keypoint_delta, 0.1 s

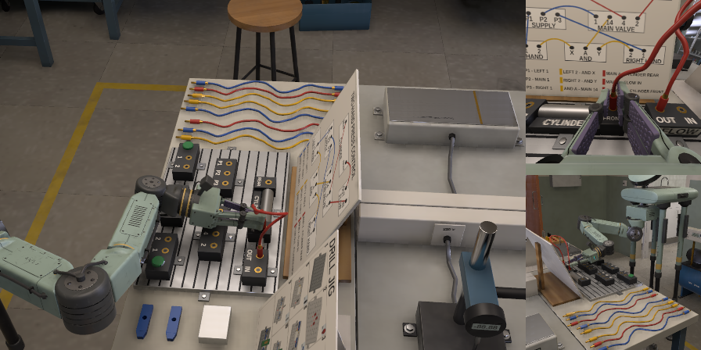R -31 1121 1068, 97 21 -9, -8 -3 -100, 12. Base. Camera 1199, -1 68 73, 100 2 0

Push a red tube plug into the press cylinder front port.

R500501501500501507498500487
